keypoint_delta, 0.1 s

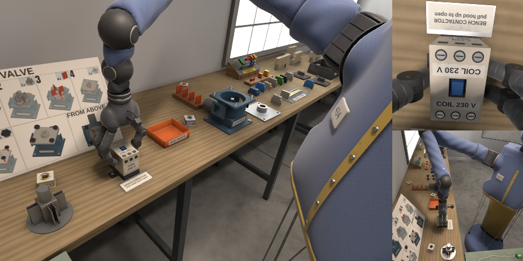R -172 503 629, 0 100 0, -71 0 -71, 56, tips 0 -38 176, 15 40 177, -15 40 177. Base. Camera 1424, 5 54 84, 99 -10 0

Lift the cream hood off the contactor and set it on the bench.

R501500500503500505494500496t500492501i500504501m500504501 B500500500
